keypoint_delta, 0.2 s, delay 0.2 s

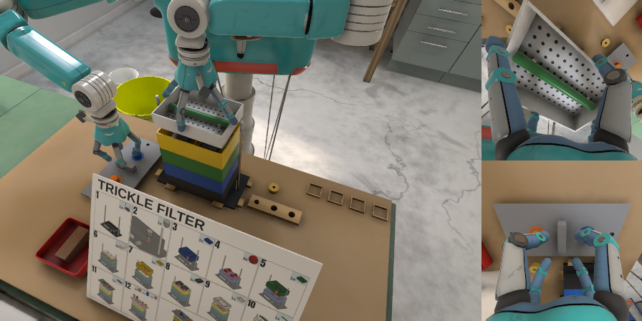R -302 610 523, 0 100 0, 92 0 38, 53, tips 0 -33 123, 34 0 123, 0 33 123, -34 0 123. L -75 421 502, 0 100 -1, -47 -1 -88, 114, tips 0 64 124, 92 0 112, 0 -64 124, -90 0 113. Base. Camera 702, 4 76 65, 100 -5 0

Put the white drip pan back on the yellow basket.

R500500500496500498504500502t500500500i500500500m500499500r500500500 L501508500506500514492500488t500467500i493500505m500551494r505500504 B500500500
